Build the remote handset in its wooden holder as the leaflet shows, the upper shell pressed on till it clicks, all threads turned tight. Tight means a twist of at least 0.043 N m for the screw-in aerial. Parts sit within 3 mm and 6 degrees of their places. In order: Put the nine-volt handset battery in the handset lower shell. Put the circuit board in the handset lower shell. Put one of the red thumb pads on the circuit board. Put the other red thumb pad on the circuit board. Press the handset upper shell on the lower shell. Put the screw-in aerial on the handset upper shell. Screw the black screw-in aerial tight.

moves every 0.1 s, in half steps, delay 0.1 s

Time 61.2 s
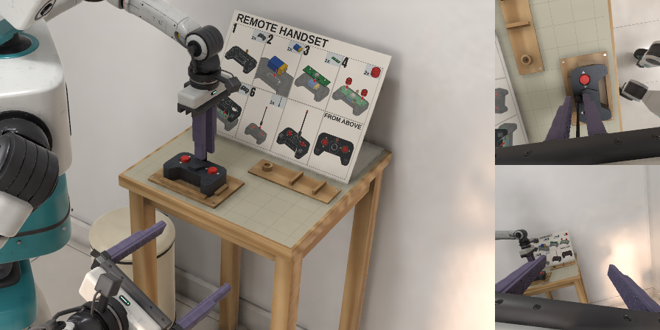C533 R486700487558507581573538444128e383725460 L484746631501600500453500412022e421660669

L500500500500384500500e500496500
L500500500500382500500
L500500500500382500500
L498502499500384500500e500498500
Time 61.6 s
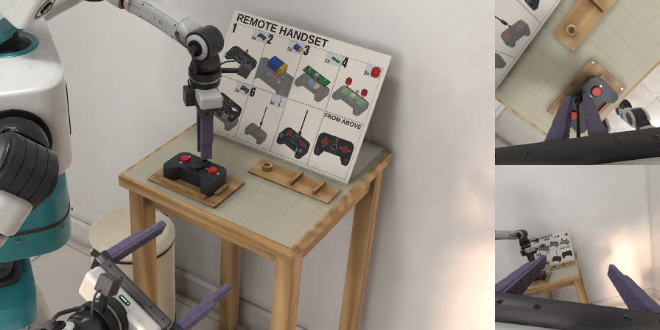C533 R486700487558507581573538444128e383725461 L484746631500600500538500407022e421660669

L500500500500392500478
L500500500500432500500
L500500500500476500500
hold
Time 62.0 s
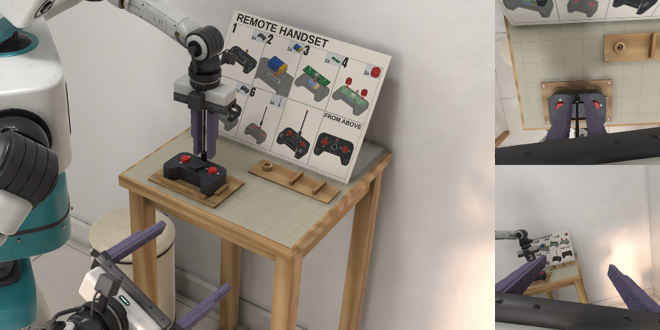C533 R486700487558507581573538444128e383725461 L484746631500600500590500456022e421660669

hold
hold
hold
hold
hold
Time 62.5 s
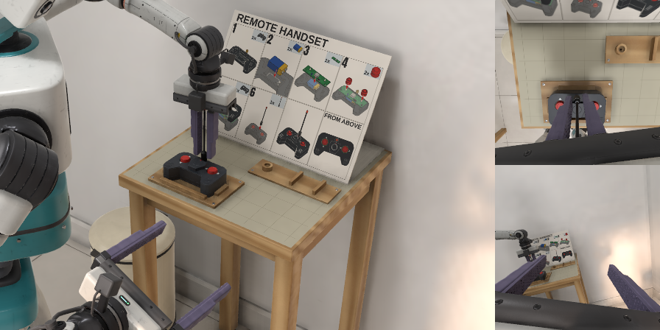C533 R486700487558507581573538444128e383725461 L484746631500600500590500457012e421660669

hold
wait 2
L500500500500548500500
L500500500500598500500e500500500
L500500500500614500500
